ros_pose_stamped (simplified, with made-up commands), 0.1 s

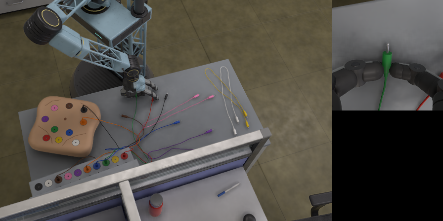R 196 432 4, -6 6 -100, -76 65 9, 6, tips 0 -17 157, 30 107 169, 0 12 160, -30 107 170. Base. Camera 952 1186 1811, -39 -28 -88, -67 74 6
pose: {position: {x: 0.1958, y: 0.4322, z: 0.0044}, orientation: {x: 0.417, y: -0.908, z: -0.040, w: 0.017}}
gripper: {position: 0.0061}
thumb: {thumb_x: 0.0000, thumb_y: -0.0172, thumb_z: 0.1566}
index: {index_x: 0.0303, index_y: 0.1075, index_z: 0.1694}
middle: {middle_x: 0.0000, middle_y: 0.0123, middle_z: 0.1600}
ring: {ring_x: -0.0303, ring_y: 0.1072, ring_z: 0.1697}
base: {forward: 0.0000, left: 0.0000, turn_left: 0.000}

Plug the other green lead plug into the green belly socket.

pose: {position: {x: 0.1989, y: 0.4326, z: 0.0262}, orientation: {x: 0.417, y: -0.908, z: -0.041, w: 0.017}}
gripper: {position: 0.0000}
thumb: {thumb_x: 0.0000, thumb_y: -0.0155, thumb_z: 0.1560}
index: {index_x: 0.0303, index_y: 0.1125, index_z: 0.1664}
middle: {middle_x: 0.0000, middle_y: 0.0078, middle_z: 0.1575}
ring: {ring_x: -0.0303, ring_y: 0.1132, ring_z: 0.1657}
